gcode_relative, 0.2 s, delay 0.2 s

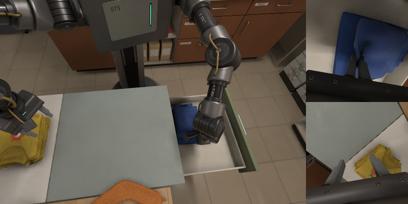R 429 -418 1021, -1 0 -100, 71 -70 0, 64. L 584 154 744, -26 6 -96, -93 24 27, 7. Base. Camera 719 -149 1523, -42 19 -89, 36 93 3

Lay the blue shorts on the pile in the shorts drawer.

T2 G91 G1 X5.7 Y-1.1 Z-0.8 A-0.5 B-0.7 C0.0 S4.6
